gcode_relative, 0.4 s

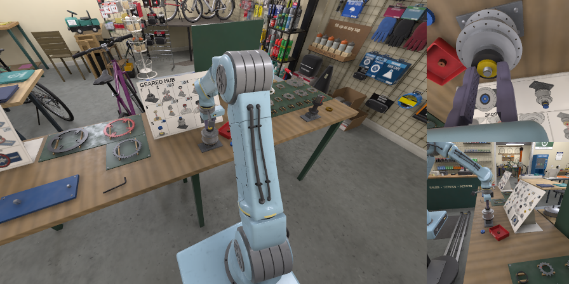R 581 -73 139, 0 0 -100, 0 100 0, 22. Camera 14 151 641, 65 -29 -71, -41 -91 0

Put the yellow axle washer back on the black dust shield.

G91 G1 X-0.1 Y0.5 Z19.3 A0.0 B0.0 C0.0 S35.6
